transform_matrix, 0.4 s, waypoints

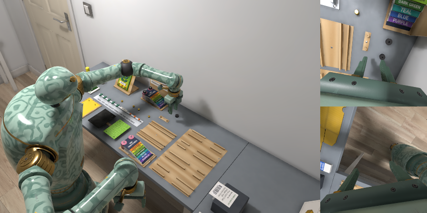R 454 -304 159, 0 -1 -100, -100 -1 0, 88. L 621 318 73, 0 0 -100, 63 78 0, 37. Base. Camera 580 -791 1096, -2 74 -67, 100 3 0
right matrix: 0.009 -1.000 -0.001 0.454 -1.000 -0.009 -0.008 -0.304 0.008 0.001 -1.000 0.159; gripper: 0.088
left matrix: -0.776 0.631 0.000 0.621 0.631 0.776 -0.002 0.318 -0.001 -0.002 -1.000 0.073; gripper: 0.037
base: 0.000 0.000 0.000

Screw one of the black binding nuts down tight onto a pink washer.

right matrix: 0.009 -1.000 -0.001 0.453 -1.000 -0.009 -0.008 -0.304 0.008 0.001 -1.000 0.159
left matrix: -0.776 0.631 0.007 0.648 0.631 0.776 0.008 0.341 -0.001 0.010 -1.000 0.046
base: 0.000 0.000 -0.001
